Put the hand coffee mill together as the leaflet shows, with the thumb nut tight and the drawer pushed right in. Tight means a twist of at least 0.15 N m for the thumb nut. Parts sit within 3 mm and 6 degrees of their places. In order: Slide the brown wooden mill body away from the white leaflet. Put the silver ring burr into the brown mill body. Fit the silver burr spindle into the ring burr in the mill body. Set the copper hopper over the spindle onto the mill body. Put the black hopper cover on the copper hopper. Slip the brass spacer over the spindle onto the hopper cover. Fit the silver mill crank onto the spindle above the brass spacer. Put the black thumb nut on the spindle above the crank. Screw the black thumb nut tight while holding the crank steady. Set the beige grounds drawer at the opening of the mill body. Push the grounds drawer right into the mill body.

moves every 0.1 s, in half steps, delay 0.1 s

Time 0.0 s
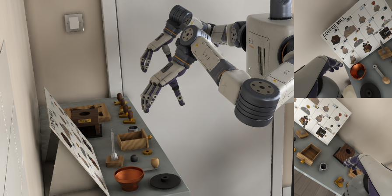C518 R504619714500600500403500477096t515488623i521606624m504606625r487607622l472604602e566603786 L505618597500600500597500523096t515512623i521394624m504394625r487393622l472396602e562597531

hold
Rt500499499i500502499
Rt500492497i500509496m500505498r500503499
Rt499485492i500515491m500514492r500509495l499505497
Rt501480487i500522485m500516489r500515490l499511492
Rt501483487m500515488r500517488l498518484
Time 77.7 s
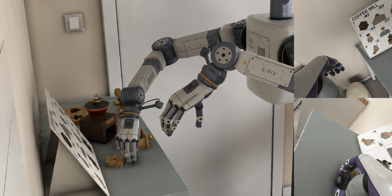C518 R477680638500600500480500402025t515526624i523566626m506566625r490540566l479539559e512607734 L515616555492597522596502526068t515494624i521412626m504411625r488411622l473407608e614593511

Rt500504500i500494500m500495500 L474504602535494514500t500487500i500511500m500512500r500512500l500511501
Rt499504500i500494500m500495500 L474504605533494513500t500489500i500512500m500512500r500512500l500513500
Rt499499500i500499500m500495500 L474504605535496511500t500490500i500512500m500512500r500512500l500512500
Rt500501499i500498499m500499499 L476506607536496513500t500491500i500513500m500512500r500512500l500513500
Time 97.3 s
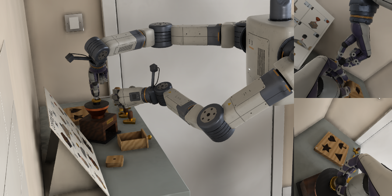C518 R440636700500600500482500598015t515533624i524562625m505563626r490542556l478542551e508588729 L463638704455518588589500546012t515467625i521440626m504440625r488439622l473437609e546637603

hold
hold
hold
R503496500
hold
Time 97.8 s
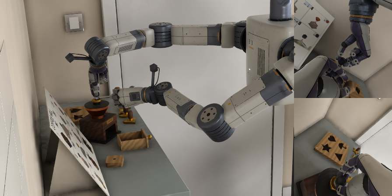C518 R440636699500600500482500598015t515533624i524562625m505563626r490542556l478542551e508588729 L463638704455518588589500546012t515467624i521440626m504440625r488439622l473437609e546637603

hold
Rt503517494r500501500
R500500500500496500500t501508498i499496499m500496499
R500500500500490500500t500499500i500501500m500501500r500499500 Lt500499500
R500500500500480500500t500498500i500502500m500502500r500499500
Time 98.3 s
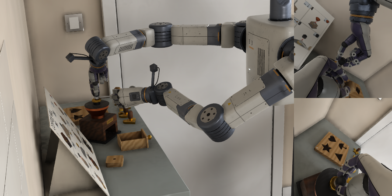C518 R440636699500600500479500598017t514532625i525563625m505564626r490543556l478542551e509588729 L463638704455518588589500546011t515466624i521440626m504440625r488439622l473437609e546637603

R500498500500464500500t500496500i500504500m500504500
R500498500500432500500t500494500i500505500m500505500r500499502l500499502e524492565 Lt500501500
R500500500500404500500i499504500m501504499r500499503l500499503 Lt500501500e503506503
R501500501500392500500t501498500i499501500m501500499r500499507l501498506e547494595
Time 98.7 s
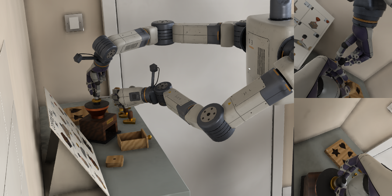C518 R440636699500600500438500578028t514526625i524568625m506569626r490541558l478541552e513587741 L463638704455517588589500546012t515467624i521440626m504440625r488439622l473437609e546637603

R501500501499388501500l500500504
R500498500499386501500l500500502
R501502501500388500500r500500502l500500502e549506569
R500500500497396500500r500500502
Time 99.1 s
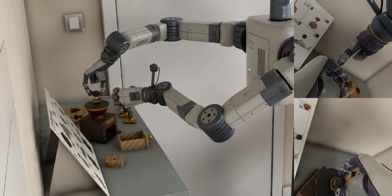C518 R441636699501600501400500510027t515526625i524568625m506568625r490540563l478540557e523588758 L463638704455518588589500546012t515467624i521440626m504440625r488439622l473437609e546638603

R500498500497402500500r500500502e530498535 Le500500500
R499500501499410501500r500500502l501500501
R499500501499412501500l501500501
R499500501497416500500
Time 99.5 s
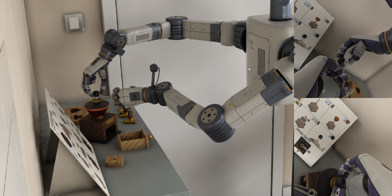C518 R441636699500600501416501446027t515526625i524568625m506568625r490540566l479540558e526589762 L463638704455518588589500546012t515467624i521440626m504440625r488439622l473437609e546638603

R497500500497414500500l500499501
R499500499499410501500e469532460
R500502500500406500500
R500502500500404500500
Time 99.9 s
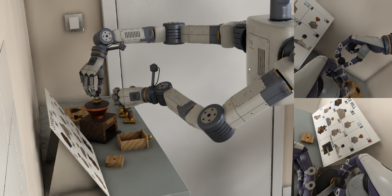C518 R441636700500600500465500406027t515526625i524568625m506568625r490540566l479539559e521595754 L463638704455518587589500546012t515467624i521440626m504440625r488439622l473437609e546638603

R499500499500402500500
R500500497500412500500
R501500499501430499500
R501500501503460500500
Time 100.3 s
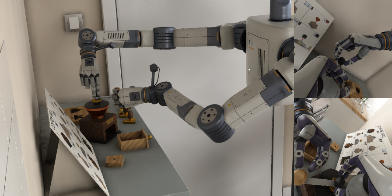C518 R440636699500600499525499403027t515526625i524568625m506568625r490540566l478539559e510593733 L463638704455517588589500546012t515467624i521440626m504440625r488439622l473437609e546638603

R501498501
R500498503503498500500
hold
hold
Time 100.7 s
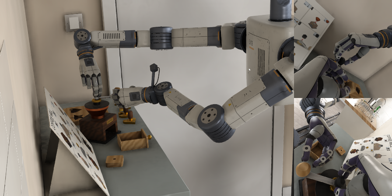C518 R440636700500600499532500405027t515526625i524568625m506568625r490540566l478539559e508592729 L463638705455518588589500546012t515467624i521440626m504440625r488439622l473437609e546638603

R500500500500504500500t500506499i500494500m500494500
R500500500500508500500i500491500m500490500
R500500503500512500500t500505500i500495500m500495500
R500500500500516500500t500499500i500501500m500498500e510498532
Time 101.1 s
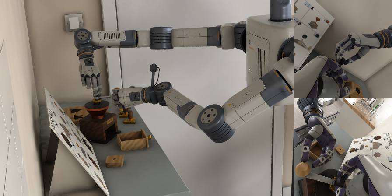C518 R440636699500600500527500404019t515528625i524562626m506561626r490540566l478539559e509593732 L463638704455518588589500546012t515467624i521440626m504440625r488439622l473437609e546638603

R500502500500536500500t500507498i499498499m500499499r500500499
R500500500500558500500t501513496i499494498m500495498r500500497l501501498
R500500503500582500500t502518495i499491498m499493497
R500498503500598500500m499493497r500500497l501501497
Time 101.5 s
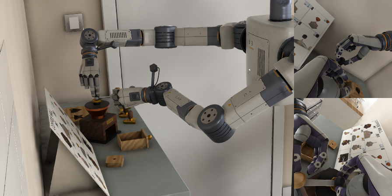C518 R440636700500600501489501401016t513530624i524562625m506561625r490540564l479539558e516594747 L463638704455518588589500546012t515467624i521440626m504440625r488439622l473437609e546638603

R501498501499598501500t504516496i498491498m499492497r500500497e556490585
R501498499499592501500i498490497r500500497l500500498
R500498497499590501500r500500497l500500498
R500498497500588503500t505516495r500500497l500500498
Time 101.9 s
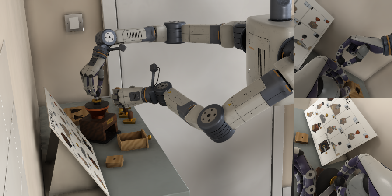C518 R441636700501600500429501430015t513530624i524562626m506560625r490540561l479540555e525592761 L463638704455518588589500546012t515467624i521440626m504440625r488439622l473437609e546638603

R500498500501588501500
R500498500500590500500i498491497r500501497l500501498
R499498499500596500500
R499498499501602501500
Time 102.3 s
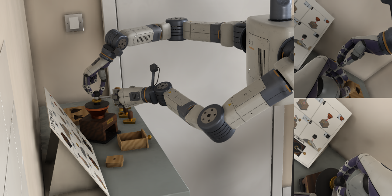C518 R441636700501600499401501488015t514530624i524562626m506560625r490541557l478541553e525589761 L463638704455518588589500546012t515467624i521440626m504440625r488439622l473437609e546638603

R499498499503604500500m500494497r500501499l500501498
R499498499503608500500
R499498499503608500500
R499498499503610500500r499501499e449498409
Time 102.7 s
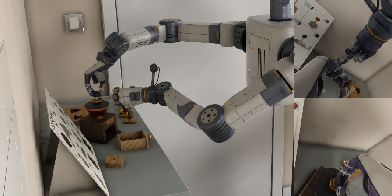C518 R441636700500600499420500559015t514531624i524562626m506560625r490542557l478542551e517589748 L463638704455517588589500546012t515467624i521440626m504440625r488439622l473437609e546638603

R499498499501608499500
R499496499501594499500
R501498499503576497500e471496424
R501498499501546499500
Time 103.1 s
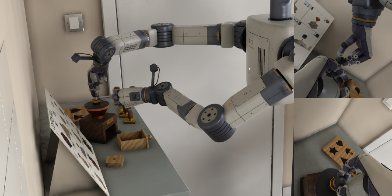C518 R440637699500600499474500597015t514531624i524562626m506560625r490542556l478542551e509589731 L463638704455517588589500546012t515467624i521440626m504440625r488439622l473437609e547637603

hold
R501498501
R501498501501500499500
hold
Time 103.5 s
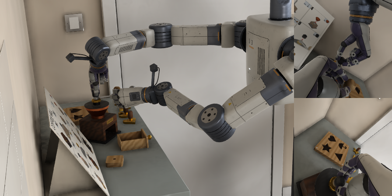C518 R440636700500600500482500598015t515531624i524562626m506560625r490542556l478542551e508589729 L463638705455518588589500546012t515467624i521440626m504440625r488439622l473437609e547637603

Rt504514496m500495498r500501500
R500498500500498500500t502506498i499496499m500498499 Lt500499500
R500498500500494500500t500499500i500501500m500501500r500499500
R500498500500482500500t500497500i500503500m500503500r500499500
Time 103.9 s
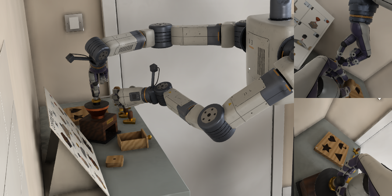C518 R440636700500600500480500598017t515530624i524563626m506561625r490543556l478542551e508589729 L463638704455518588589500546012t515467624i521440626m504440625r488439622l473437609e547637603

R500498500500470500500t500496500i500504500m500504500
R500498500500442500500i500504500m500504500e520490555
R500500500500412500500t500498500
R501502501499392499500m500502500r500500501l500499501
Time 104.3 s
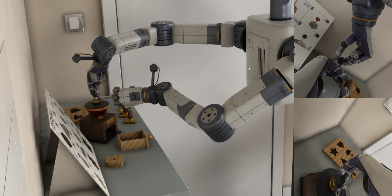C518 R440636699500600501443500582026t515526624i524568626m506565625r490542556l478542551e512588740 L463638704455517588589500546011t515466624i521440626m504440625r488439622l473437609e547638603

R500500503497388500500m500502500r500500503l500499503e550496593
R501500501499388501500r500499504
R500500500499386501500r500497504l501499506 Lt500501500
R500500500499392501500r500499505l501499503e544504557
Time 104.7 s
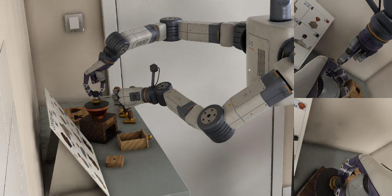C518 R441636699500600501401500514027t515525624i524568626m506567625r490541560l478540554e522588757 L463638704455518588589500546011t515466624i521440626m504440625r488439622l473437609e546638603

R499500501497402500500m500501500r500500504l500500503
R499498501497410500500r500501503l500500502e519500523 Le501500501
R499500501499412501500r500500502
R499498501499416501500r500500502
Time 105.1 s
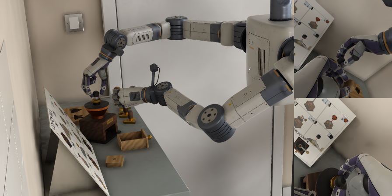C518 R441636699500600501414500449028t515525624i524568626m506568625r490540564l478540558e526589762 L463638704455518588589500546012t515467624i521440626m504440625r488439622l473437609e546638603

R500500500497416500500l501500501
R499500499499412499500e472528463
R499502499500408500500e461534446
R499502499500404500500l500499501
